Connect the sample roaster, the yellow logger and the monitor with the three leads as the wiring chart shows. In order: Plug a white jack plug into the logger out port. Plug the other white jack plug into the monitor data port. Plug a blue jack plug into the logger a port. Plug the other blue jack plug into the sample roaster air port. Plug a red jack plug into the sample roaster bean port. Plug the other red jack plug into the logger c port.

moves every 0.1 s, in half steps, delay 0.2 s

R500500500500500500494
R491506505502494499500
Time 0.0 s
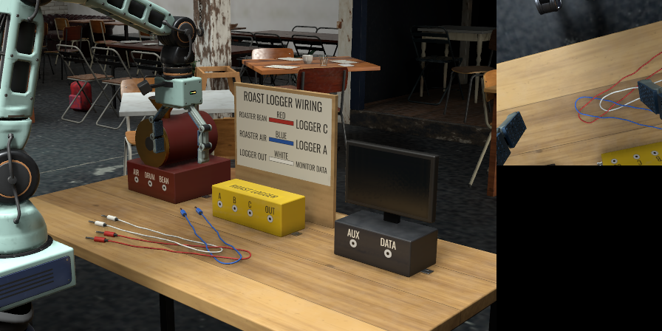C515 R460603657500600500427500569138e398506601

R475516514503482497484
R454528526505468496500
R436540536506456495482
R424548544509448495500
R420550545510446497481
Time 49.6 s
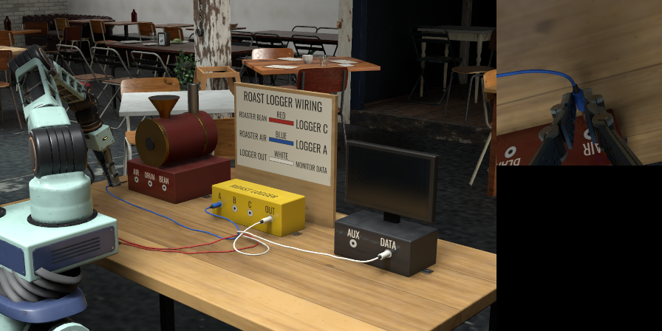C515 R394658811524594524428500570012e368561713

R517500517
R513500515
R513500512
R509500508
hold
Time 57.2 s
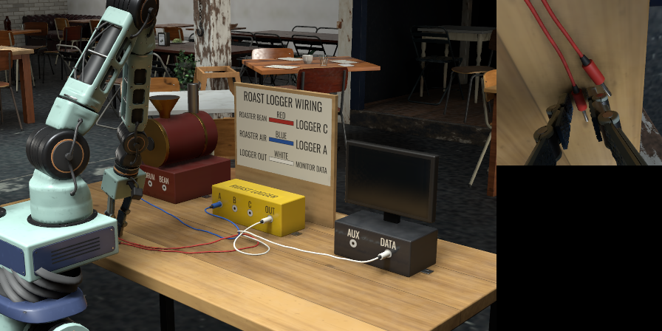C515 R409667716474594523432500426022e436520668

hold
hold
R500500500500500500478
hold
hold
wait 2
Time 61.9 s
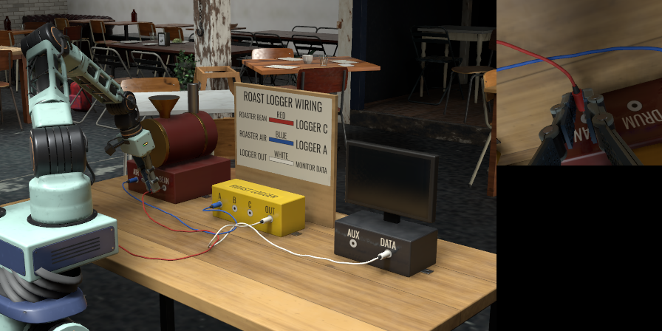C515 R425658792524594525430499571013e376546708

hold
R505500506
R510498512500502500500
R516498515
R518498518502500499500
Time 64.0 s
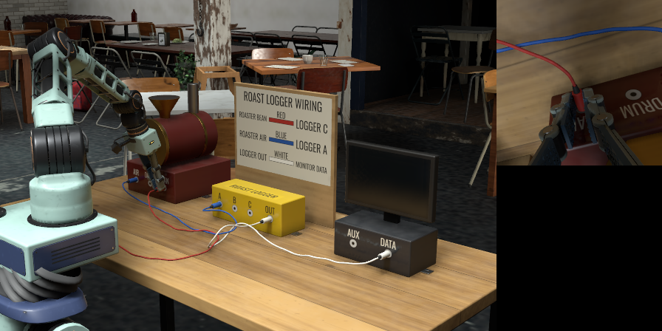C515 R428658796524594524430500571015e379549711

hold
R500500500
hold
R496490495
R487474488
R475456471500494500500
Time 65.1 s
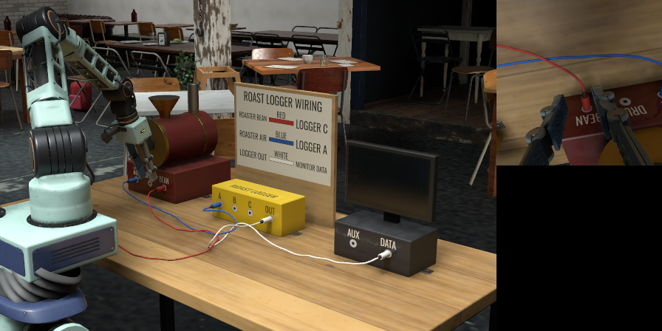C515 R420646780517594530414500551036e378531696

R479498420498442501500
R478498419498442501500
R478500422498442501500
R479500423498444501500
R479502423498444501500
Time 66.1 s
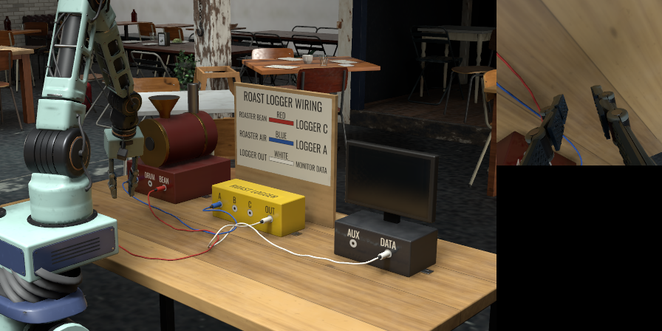C515 R410647739485594531411501454036e410511666

R478510422498442501500e507494481
R479510423500444500500e509496482
R482512426500446500500e508498485
R484508435497454500500e507498489
R488506449497464500500e503498492
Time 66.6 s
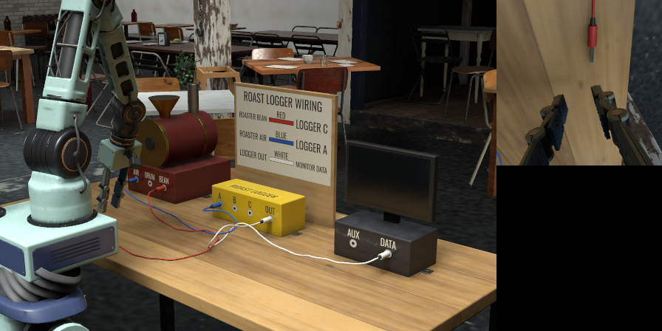C515 R404650716471594518450501413036e413509660

R491506465498474501500
R493504480498484501500
hold
hold
hold
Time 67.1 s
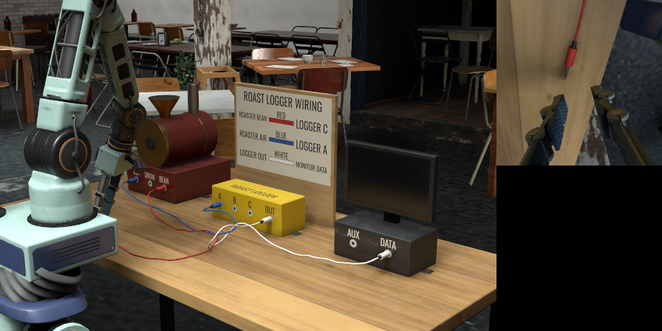C515 R402651710468594512466500406036e414509659

R507500505500508497500
R515500508499518496500
R522500513498530494500
R527502519498538494500
R531500521495542494500
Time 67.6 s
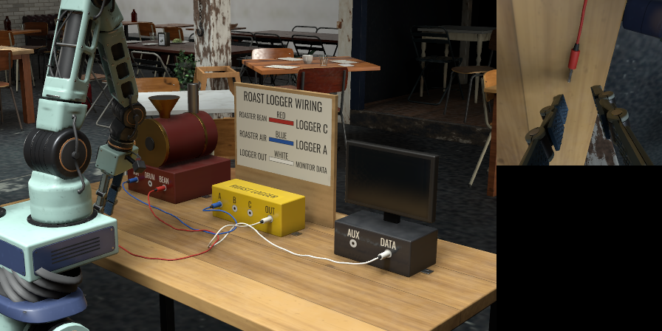C515 R405651711472595515454500411036e413508659

R531500521495542494500
R527500519495538494500
R523500515496530495500
R518500511497520497500
R511500507499514498500
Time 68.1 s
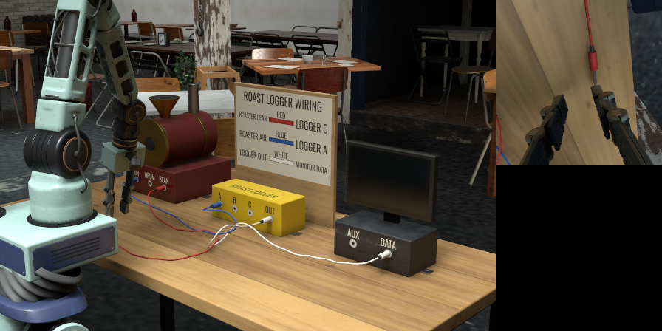C515 R413651717483597518426499433036e410508660

R505500503
R501500502500502497500
hold
R499500498500500500500
hold
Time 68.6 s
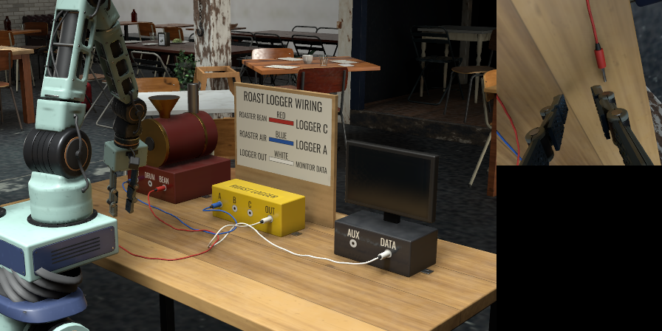C515 R414651718485597519422500438036e410508660

hold
B498499500
B491496500
B479492500
B470488500
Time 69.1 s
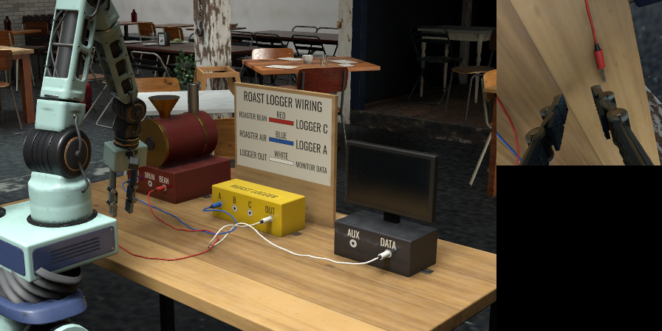C515 R414651716485597519422500438036e409508659

B472489500
B484494500
hold
hold
hold
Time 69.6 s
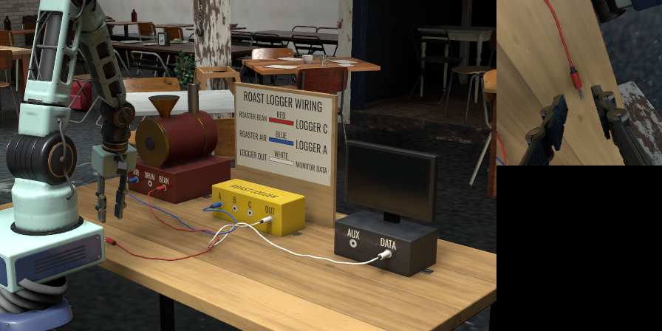C515 R409651705485597519422500438036e405508648

hold
hold
R500514500
R500528500
R498544501
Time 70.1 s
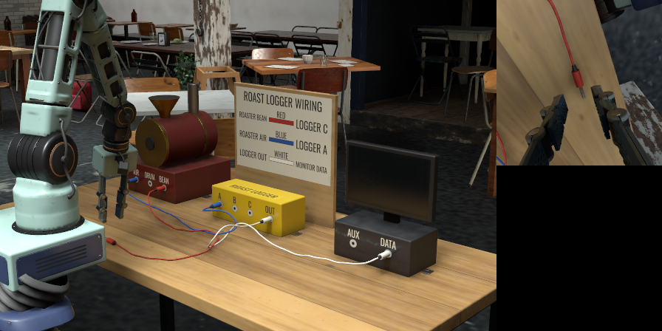C515 R409652706485597519422500438036e406509650

R500552500
R500550500
R500542500
R500530500
R500522500
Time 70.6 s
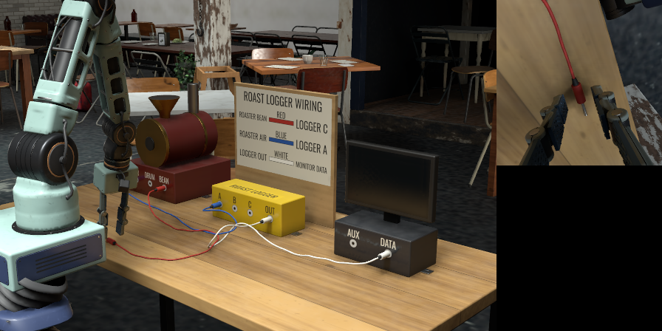C515 R409664706485597519422500438036e415515660

R500510500
hold
R500500500
hold
hold
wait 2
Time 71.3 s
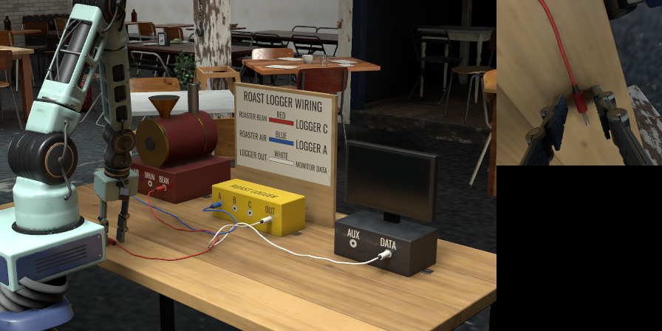C515 R409667706485597519422500438036e419517662

R501500502
hold
hold
hold
R500500500500500500464
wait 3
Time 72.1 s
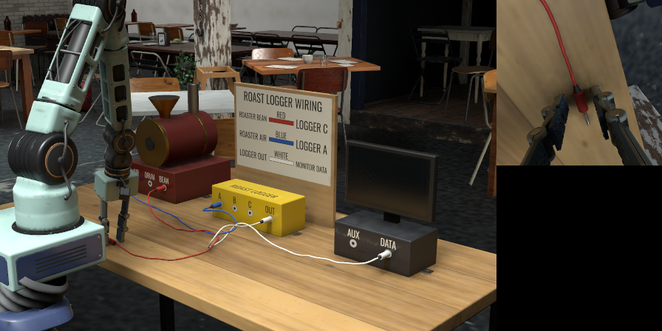C515 R409667706485597519422500438017e419517662

hold
hold
R500488500
R500466500
R511446501500508500500
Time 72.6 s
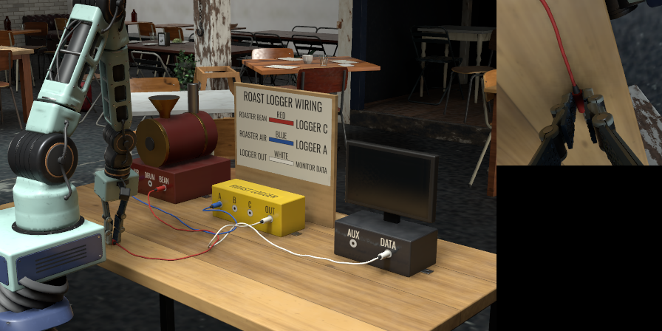C515 R409665706485597519421500438013e418516661

R534432506500522500500
R559438510500536500500
R580458513498548501500
R591476514500556500500
R595482516500558500500
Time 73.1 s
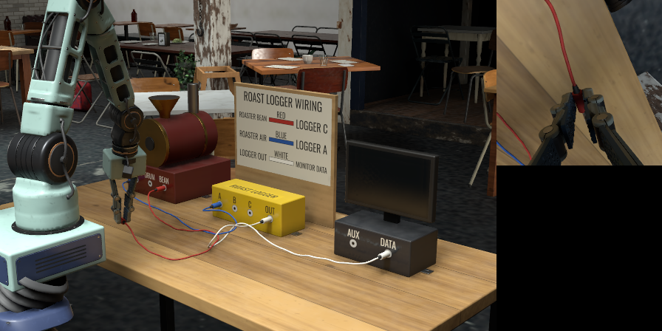C515 R421652708490597522409500459013e408509651

R595484513499558498500
R594492515499558498500
R592504516500558497500
R594514515500558497500
R594522515500558497500e514528556
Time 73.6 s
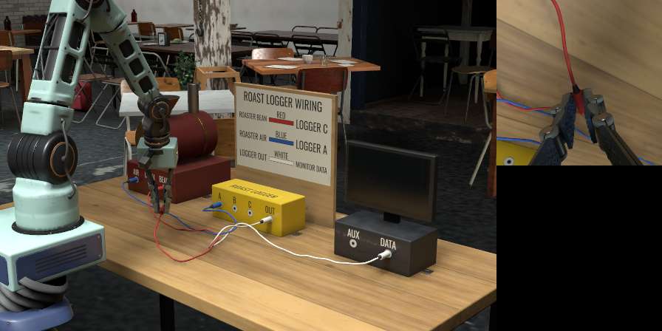C515 R446649713502597524401499513013e410511655

R594528515502558499500
R587528513502554499500
R576526512500548497500
R560520509500538497500
R541514507499526498500
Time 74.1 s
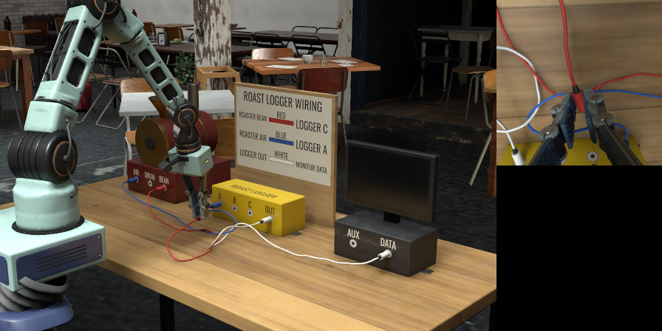C515 R472656717515597519422500563013e415520670

R524508503500516500500
hold
R502500499
hold
hold
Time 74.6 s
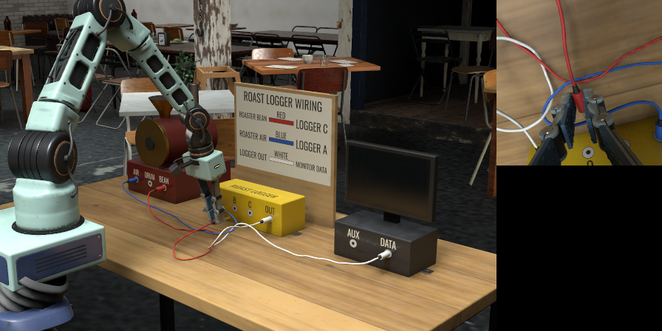C515 R476658718517597517429500570013e416524674

R516500507500502500500
R534500513
R547502521500502500500
R548500525502504499500
R539500527
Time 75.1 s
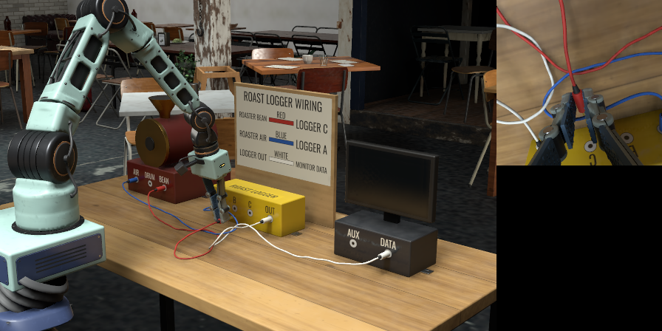C515 R482658720517597517429500571013e419526677

R531500524
R524500522
R518498518
R514498514
R512500511
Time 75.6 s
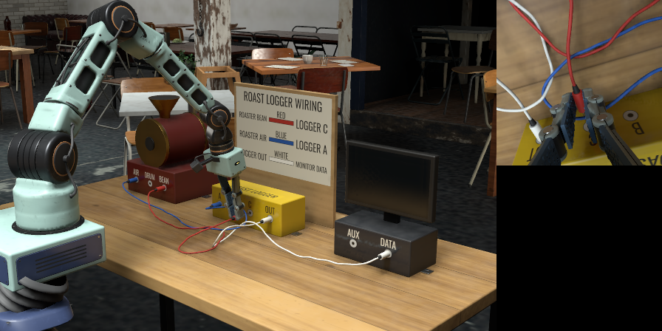C515 R490658727517597517430500572013e422531681

R508500506
hold
hold
hold
R506500508
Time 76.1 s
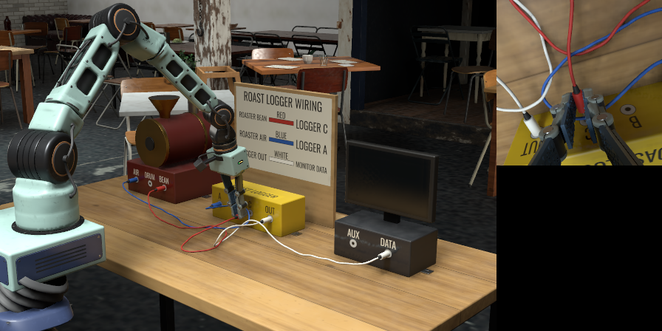C515 R491658728517597517430499571013e423532681

R509498513
R513498518
R516498518502500496500
R516498518
R519498523
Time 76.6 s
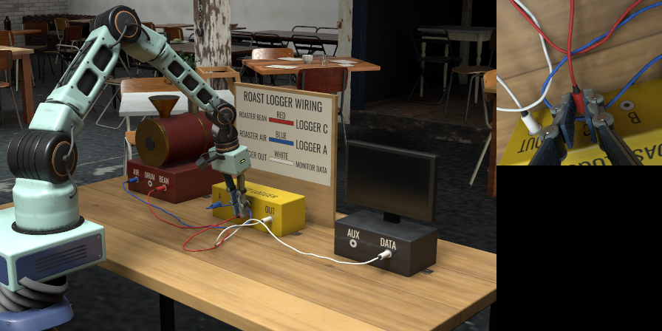C515 R492658730517597516431500572013e423534683

R522496526
R523496527
R517498520505500496500
hold
hold
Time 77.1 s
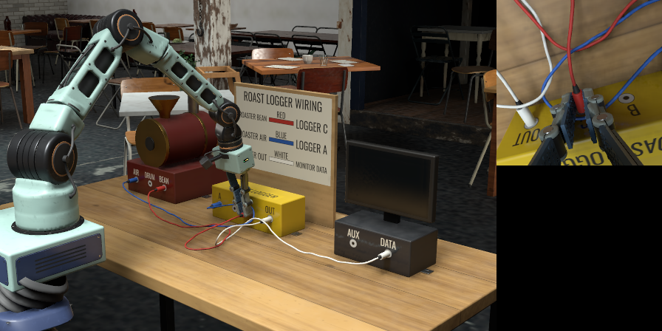C515 R495658732517597516430500572013e424536685

hold
R508498512
R501498507503500497500e491498502
R498498504
R494500500
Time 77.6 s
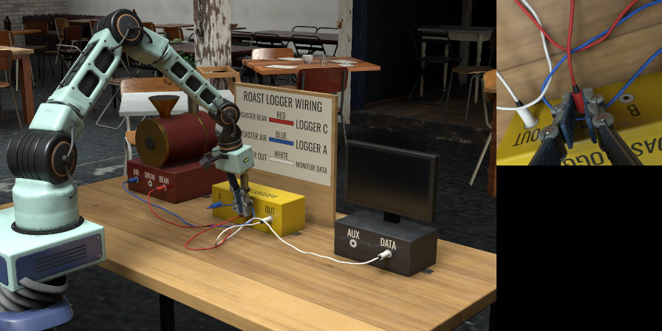C515 R495658732517597516430500572013e424536685

hold
hold
R494500500498500501523
hold
R496500501
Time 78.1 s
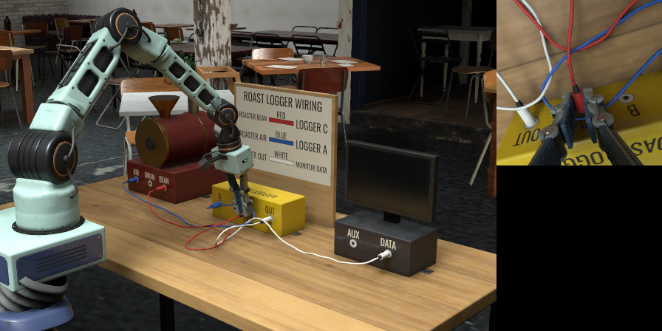C515 R494658732518597517430500572017e423535684

hold
hold
hold
R499498498
R494486492
R486470486500500500503
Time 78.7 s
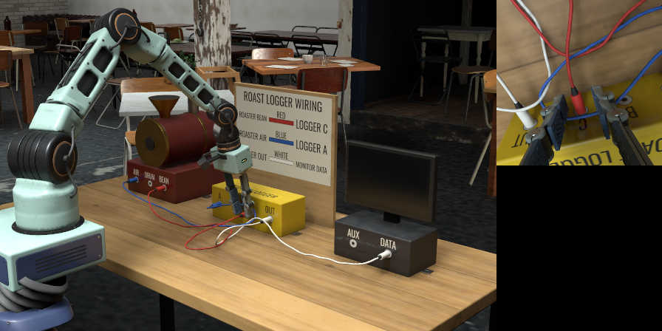C515 R494658732518597517430500572035e423535684

R476452478
R469440473500500500513
R463432466
R459428461498500501520
R459426458
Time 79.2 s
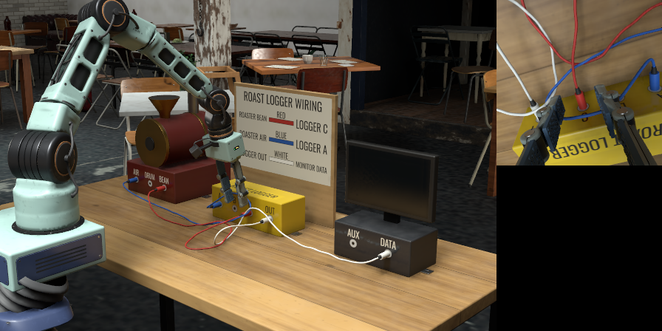C515 R487645726518597517430500572050e415524676

R462434461498500501516
R466446469
R472456474498500501506
R479470481
R488480489
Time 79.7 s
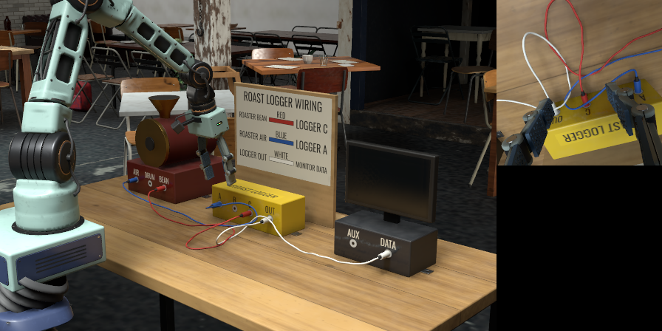C515 R477627716518597517430500572076e405513661

R495490494
hold
hold
hold
hold
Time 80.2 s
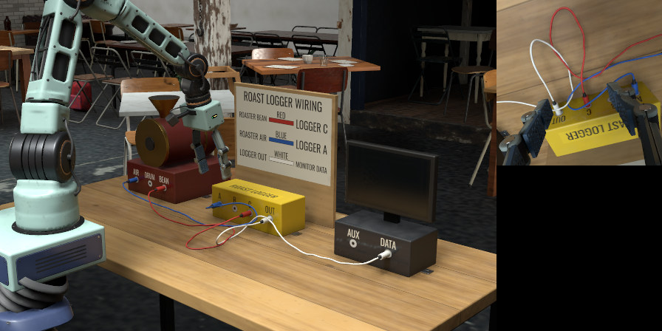C515 R476625714517597517430500572076e403512658

hold
hold
hold
hold
hold
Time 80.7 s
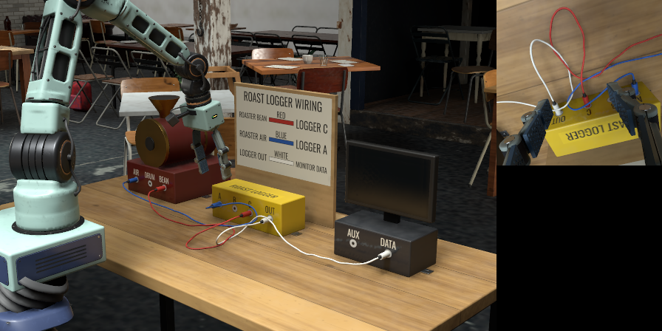C515 R476625715517597517430500572076e403512658

hold
hold
hold
hold
hold
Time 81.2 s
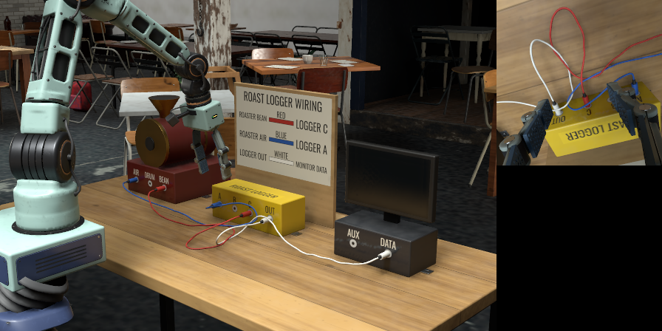C515 R476625715517597517430500572076e403512658

done
